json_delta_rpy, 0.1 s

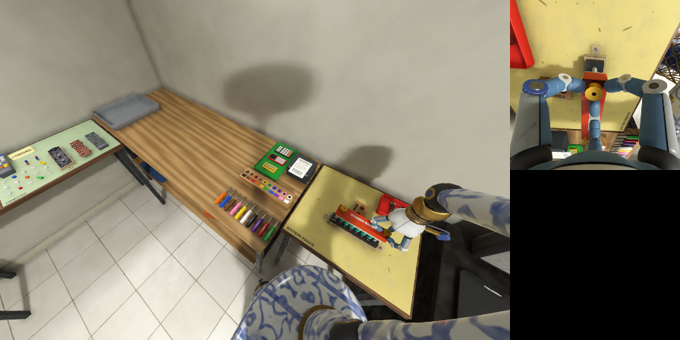R 449 -56 889, 0 0 -100, -90 43 0, 31, tips 0 -24 133, 20 12 133, -20 11 132. Base. Camera 2 197 1505, 51 38 -77, 59 -81 0

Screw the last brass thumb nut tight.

{"arm": {"position": {"x": -0.8, "y": 0.5, "z": -0.1}, "rotation": {"roll": 0.1, "pitch": 0.0, "yaw": 10.3}, "grip": 0.21}}
